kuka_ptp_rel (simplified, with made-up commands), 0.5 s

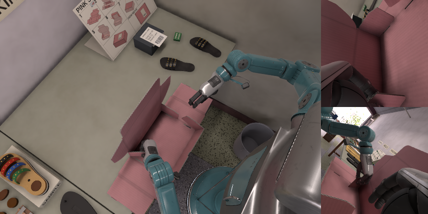R joints 11 54 -7 126 93 -55 -41, 405 -185 944, 20 38 -90, 33 84 43, 35, tips 15 22 124, 21 72 125, 4 72 125. L joints 26 15 -32 116 14 -77 -23, 495 90 851, 35 22 -91, -57 82 -3, 0, tips 14 -40 124, 21 -51 125, 6 -52 124. Torso joints 286. Base. Camera 318 219 1818, 22 -32 -92, -85 -53 -1

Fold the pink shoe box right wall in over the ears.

R: PTP_REL {A1 -22.96, A2 -10.85, A3 21.78, A4 -16.46, A5 21.95, A6 -9.08, A7 -36.17}
R: GRIP(39.5)
L: PTP_REL {A1 -0.51, A2 0.08, A3 -0.19, A4 -0.59, A5 -0.31, A6 1.04, A7 -0.08}
L: SET_thumb({thumb_x -3.9, thumb_y 1.8, thumb_z 1.9})
L: SET_index({index_x 0.0, index_y -0.1, index_z 0.9})
L: SET_middle({middle_x -0.6, middle_y 1.4, middle_z -2.2})
